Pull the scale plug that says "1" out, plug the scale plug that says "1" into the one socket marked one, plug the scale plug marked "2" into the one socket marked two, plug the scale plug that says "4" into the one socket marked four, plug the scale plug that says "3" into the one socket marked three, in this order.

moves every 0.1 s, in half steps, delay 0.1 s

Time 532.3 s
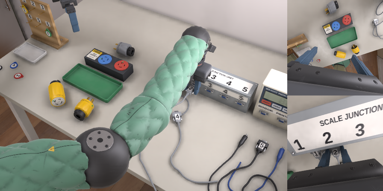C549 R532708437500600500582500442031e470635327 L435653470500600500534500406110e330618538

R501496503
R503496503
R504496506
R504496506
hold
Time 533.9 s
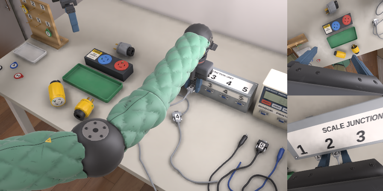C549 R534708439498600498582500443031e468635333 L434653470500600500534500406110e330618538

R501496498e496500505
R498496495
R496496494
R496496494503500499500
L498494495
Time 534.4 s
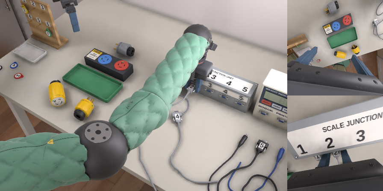C549 R534708439500600499582500443031e469634330 L435653470500600500534500406110e330618538

hold
hold
R496496494500500500518
hold
hold
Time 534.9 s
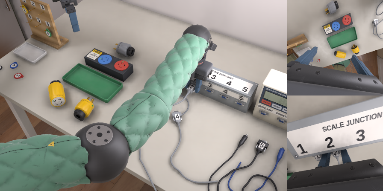C549 R534708439501600500582500443031e469634329 L435653470500600500534500406110e330618538

R496496494
R496492494 L499498497
R489472483
R480450467500496500500
R475454452500482500500
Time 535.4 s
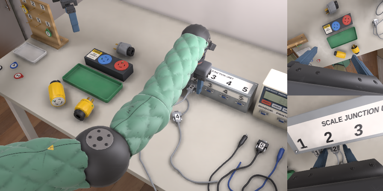C549 R532705436500600500582500443049e470634326 L435653470500600500534500406110e330618538

R473476445500470500500e511494453
R474498444499464502500e508504460
R475506446499462502500e504510459
R474510448499462502500e502514458
R474512444500462500500e503514452
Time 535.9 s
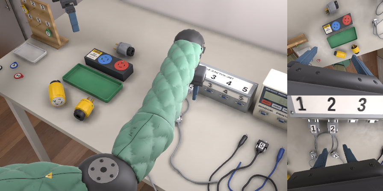C549 R526702423500600500595500468049e474631309 L435653470500600500534500406110e330618538

R473512445502464501500e502514454
R475512446502468501500
R477510453499474502500
R480508461499480502500
R489504479500486500500
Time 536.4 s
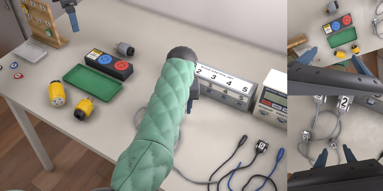C549 R519706410500600500600500496049e475632293 L435653470500600500534500406110e330618538

R494502487
hold
hold
hold
R499508502506494500500
R497520508513490500500
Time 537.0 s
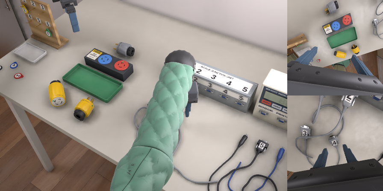C549 R519707409500600501600500501049e474633290 L435653470500600500534500406110e330618538

R497530509516488502500
R497528509516488502500
R498526510517490500500
R497522508515490499500
R499512504511494500500
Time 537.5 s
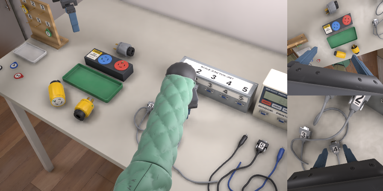C549 R518714412499599515599500511049e473639287 L435653470500600500534500406110e330618538

hold
hold
hold
R499496497500500500460
R499496497500500500460
R499498497500500500460
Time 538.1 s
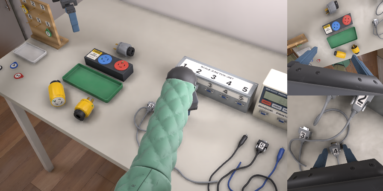C549 R518715412498598517599500513041e473642285 L435653470500600500534500406110e330618538

R499498497500500500468
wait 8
R498498499
hold
hold
hold
R501482496496510501500e503490522
R508464495491522501500e506476530
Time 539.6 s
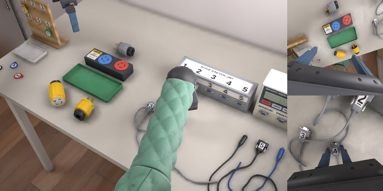C549 R518715412498599517599500512031e473642285 L435653470500600500534500406110e330618538

R517458495487530500500
R523468496487534500500
R529476498487536502500
R535478498489536502500
R551484501489538500500
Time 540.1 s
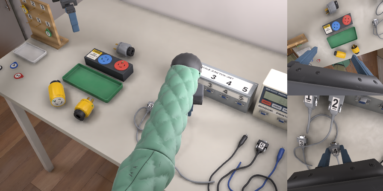C549 R524708412500600506599501484031e474635291 L435653470500600500534500406110e330618538

R566490505491538501500
R576498509496536501500e494504585
R585502508497536501500e491504595
R576504507498532499500
R567502508498528499500
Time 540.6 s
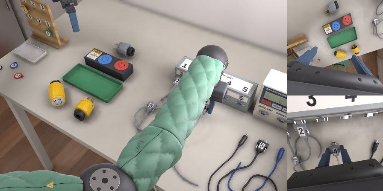C549 R543707414499600501588501452031e474633306 L435653470500600500534500406110e330618538

R546500513498516499500
R532498518498508499500
R515498516
R507496511
R505496504
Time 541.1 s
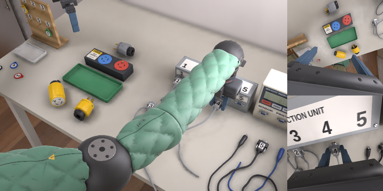C549 R553708418499600499582500443031e471634321 L435653470500600500534500406110e330618538

R503496503
hold
R497496501
hold
hold
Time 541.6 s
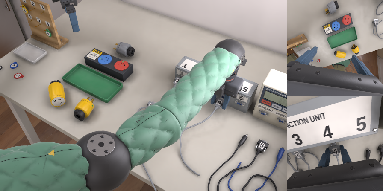C549 R554708419499600499582500443031e470634324 L435653470500600500534500406110e330618538

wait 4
R498496495
hold
hold
hold
R500496500
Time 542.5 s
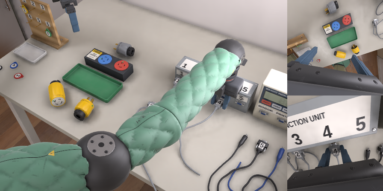C549 R554708419499600499582500443031e470634324 L435653470500600500534500406110e330618538

R504496501
R503496503
R503496503
R501496504501500498500
R499494502
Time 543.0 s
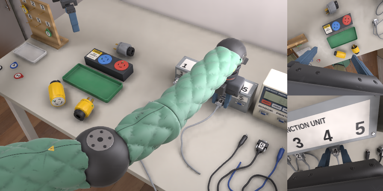C549 R555708420499600499582500443031e470634327 L435653470500600500534500406110e330618538

R500494500
R501496503
R502496505
R502496505
hold
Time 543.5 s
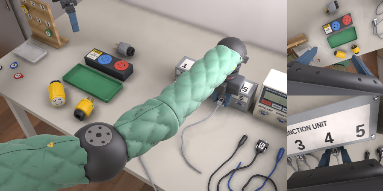C549 R556708421499600499582500443031e469634329 L434653470500600500534500406110e330618538

R503496503
hold
hold
hold
R502496505
R505496508
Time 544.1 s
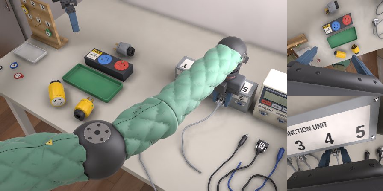C549 R556708421499600498583500444031e468634331 L434653470500600500534500406110e330618538

R505496510
R507496511
hold
hold
hold
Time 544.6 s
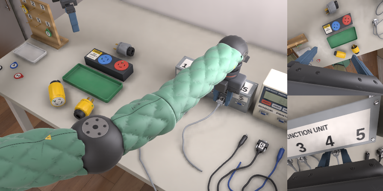C549 R556708422498600498582500443031e467634334 L434653470500600500534500406110e330618538

R502496505
R501496503
R499496497
R496496494
R495496492
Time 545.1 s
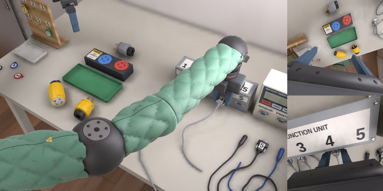C549 R556708422499600499582500443031e468634333 L435653470500600500534500406110e330618538

hold
R494496493
L497494497
hold
R494496493499500502518
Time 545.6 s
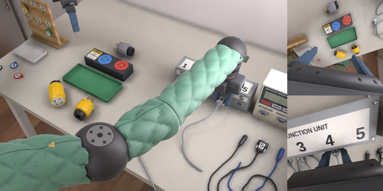C549 R556708422500600500582499443031e469634329 L435653470500600500534500406110e330618538

hold
hold
L499498496
R496492494
R487470484e501488503
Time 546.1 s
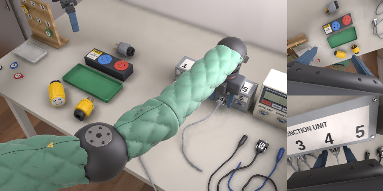C549 R556708422500600499582500443049e469634329 L435653470500600500534500406110e330618538

R472450473 L499496497
R440456472501498498500
R408480479502496501500
R392502488502494501500
R389512496499494502500e501514456
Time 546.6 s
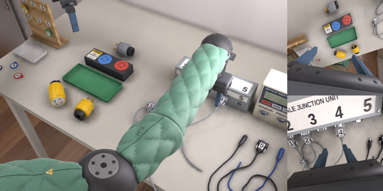C549 R542701417501600500583499445049e473630311 L434653470500600500534500406110e330618538

R384516496499494502500e501514462
R388512497499494502500e500516472 L498498499
R386514497501494503500e499522478
R387512501502494501500e498518482
R397512501502494501500
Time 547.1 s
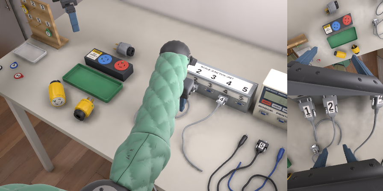C549 R513705416501600500586500449049e474632297 L435653470500600500534500406110e330618538

R408510502499494502500
R427510501499496502500
R444506501
R468502499500498500500
R485498499 L499496496
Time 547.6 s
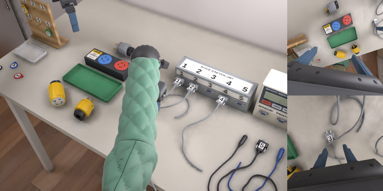C549 R494708417501600500588500452049e474635293 L434653470500600500534500406110e330618538

R494498498
hold
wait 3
R498496499
R500496500
hold
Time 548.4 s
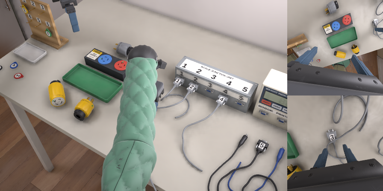C549 R493708417501600500588499453049e474635293 L435653470500600500534500406110e330618538

hold
hold
R496512499502502501473
R496528499502504501500e497516514
R498540499e496522518
R498536499
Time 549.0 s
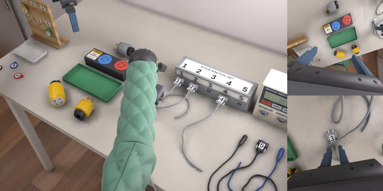C549 R493712418500600501587500451022e474637293 L435653470500600500534500406110e330618538

R496526499
hold
hold
hold
R499496497500500500494
hold
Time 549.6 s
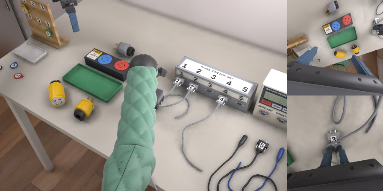C549 R493717418500600501587500451022e473639294 L435653470500600500534500406110e330618538

hold
R499496497500500500494
hold
R499498497500500500497
R499498497
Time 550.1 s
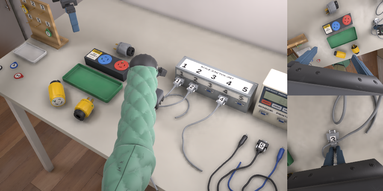C549 R493717418500600500587500451010e473639294 L435653470500600500534500406110e330618538

R499498497500500500497
hold
hold
R499498496
R503498480
R505498463
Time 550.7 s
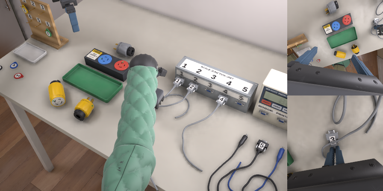C549 R493717418500600500587500451007e473639294 L435653470500600500534500406110e330618538

R506496453
R506496453
R504496459
R505498463
R502498477
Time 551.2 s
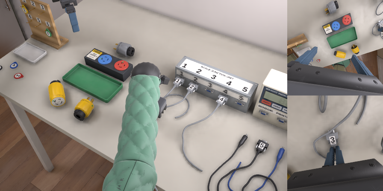C549 R495716408500600500587500451007e473639284 L435653470500600500534500406110e330618538

hold
hold
hold
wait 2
R499496497500500500540
R499496497500500500540
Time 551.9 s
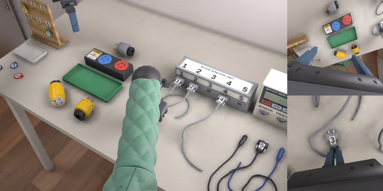C549 R495717405500600500587500451007e473639282 L435653470500600500534500406110e330618538

R499496497500500500540
R499498497500500500519
hold
hold
R504496506
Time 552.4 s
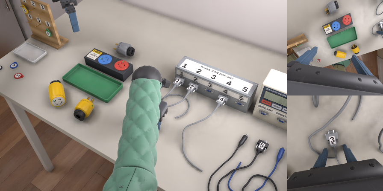C549 R495717405500600500587500451048e473639282 L435653470500600500534500406110e330618538

R514496524e502500541
R520496537
R519496537
R513498524
R507498511
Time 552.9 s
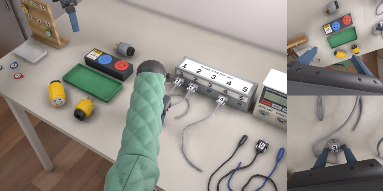C549 R499716411500600500587500451048e473639289 L435653470500600500534500406110e330618538

R503496503
hold
hold
hold
R499498497501500498460
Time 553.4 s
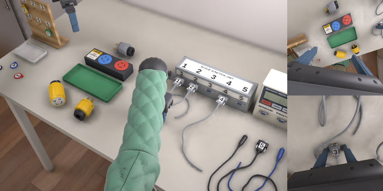C549 R500716413500600500587500451048e473639291 L435653470500600500534500406110e330618538

R499498497500500500460
R499496497500500500460
R499496497500500500490
R499496497502500501490
R499498497502500501490
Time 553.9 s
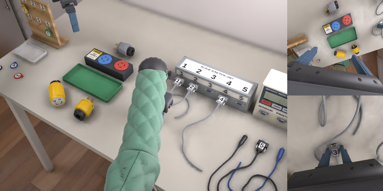C549 R500716413500600500587500451031e473639291 L435653470500600500534500406110e330618538

hold
hold
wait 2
R517472487495502502500
R541448481492504505500
R568434484491506507500
